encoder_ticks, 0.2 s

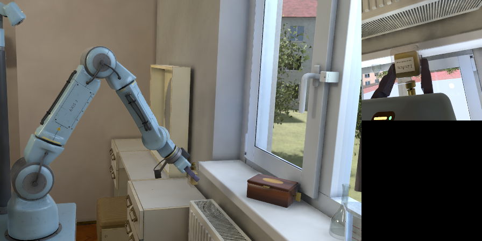R joints -14 25 -3 124 36 -17 -17, 595 83 987, 71 -1 -71, 0 100 -1, 49. Torso joints 516. Base. Camera 214 -1146 1396, 26 95 -16, 97 -26 3
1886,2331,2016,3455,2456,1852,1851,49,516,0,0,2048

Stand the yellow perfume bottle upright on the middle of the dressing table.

1874,2329,2011,3457,2464,1852,1848,38,516,0,0,2048
